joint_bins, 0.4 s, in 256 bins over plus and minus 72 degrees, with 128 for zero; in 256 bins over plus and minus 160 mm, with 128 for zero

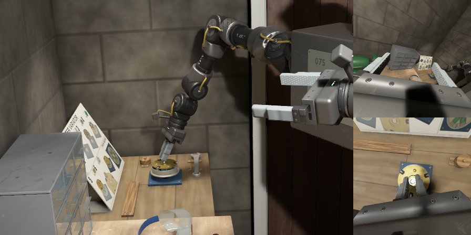R joints 45 100 -115 83 7 11 -82, 223 -772 92, 44 -9 -89, -19 -98 0, 18. L joints 56 59 -15 124 -49 14 -70, 505 216 595, 44 -89 -7, -87 -45 22, 110. Torso joints 905. Base. Camera 1101 948 865, -46 -83 -31, -87 50 -6

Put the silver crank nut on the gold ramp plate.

128 128 128 128 128 129 128 76 128 128 128 128 128 128 128 255 128 128 128 128
